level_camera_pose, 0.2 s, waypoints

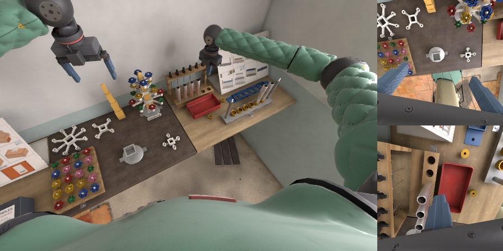R 111 616 720, 0 100 1, 77 0 -64, 0. L -311 376 420, 0 100 0, 99 0 12, 110. Base. Camera 840, 0 85 52, 100 0 0
R528654430500600501577500436000 L422594355500600500599500512110 B500500500

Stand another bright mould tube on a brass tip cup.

R521656432500600501577500436040
